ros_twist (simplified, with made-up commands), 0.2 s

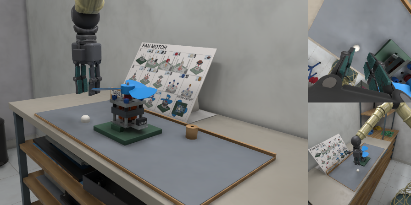R 707 5 131, 0 -1 -100, 14 -99 1, 37. Camera 52 -647 326, 83 50 -26, 52 -85 3

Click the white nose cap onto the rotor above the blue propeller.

twist: {linear: {x: -0.003, y: 0.045, z: -0.180}, angular: {x: 0.00, y: 0.00, z: 0.00}}
gripper: {position: 0.037}
